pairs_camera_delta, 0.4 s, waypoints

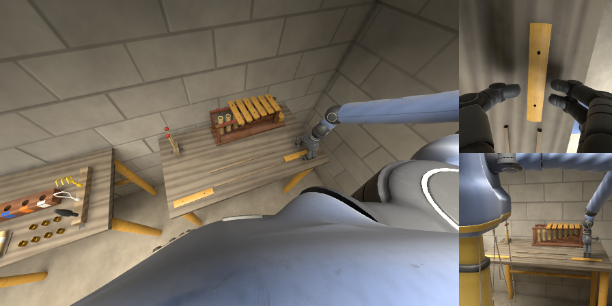R 485 -7 1037, -2 46 89, 33 84 -43, 50, tips 0 -37 160, 15 35 162, -15 35 162. Base. Head -16 58. Camera 929, -1 -52 -85

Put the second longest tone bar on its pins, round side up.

position x=+2 y=+5 z=+8 rotation rx=+0.1 ry=+0.0 rz=-0.1 grip=+1 thumb thumb_x=+0 thumb_y=-1 thumb_z=+1 index index_x=+0 index_y=+0 index_z=+0 middle middle_x=+0 middle_y=+0 middle_z=+0 | base forward=+0 left=+0 turn_left=+0.0
